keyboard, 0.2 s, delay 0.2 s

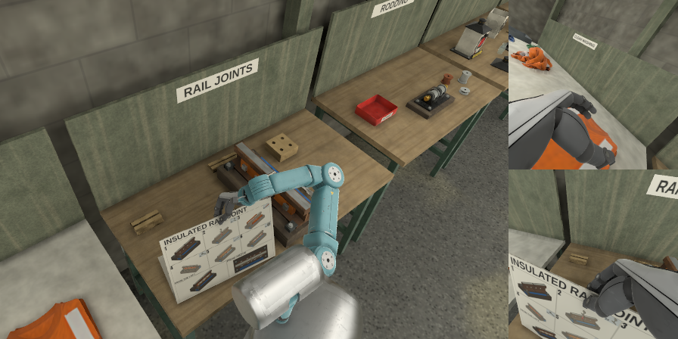R -32 1058 724, -31 85 -42, -51 23 83, 0, tips 15 40 124, 23 52 125, 6 51 125. L -400 1148 287, -17 26 95, 98 0 17, 72, tips 15 -3 125, 24 -90 125, 6 -90 125. Base. Camera 1329, 6 74 67, 100 -8 0

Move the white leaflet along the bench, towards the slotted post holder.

R> a5 f5 w8 k2 l1
